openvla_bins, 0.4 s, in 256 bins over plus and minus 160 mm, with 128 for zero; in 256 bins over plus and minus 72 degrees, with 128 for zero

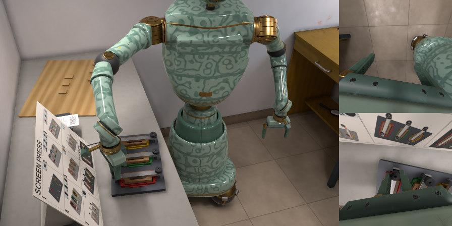R -189 210 1169, 1 78 62, -55 -51 66, 25. L 573 124 1821, 0 79 61, -100 1 -1, 110. Base. Camera 1744, 0 -79 -61

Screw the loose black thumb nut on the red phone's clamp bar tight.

128 128 128 128 192 178 46 128 128 128 128 128 128 255 128 128 128
